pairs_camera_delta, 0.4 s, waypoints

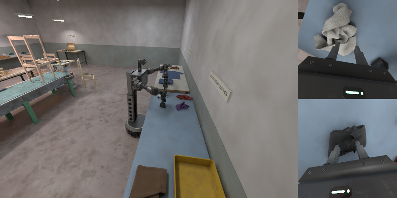R 238 87 2111, 3 65 76, 16 -76 63, 49. L 307 -167 2361, -1 87 50, 32 48 -82, 46. Base. Camera 1180, 2 -86 -50

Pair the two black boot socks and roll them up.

R: position x=+3 y=-9 z=+15 rotation rx=+0.1 ry=+0.1 rz=+0.0 grip=-20 | L: position x=+0 y=+0 z=+0 | base forward=+0 left=+0 turn_left=+0.0
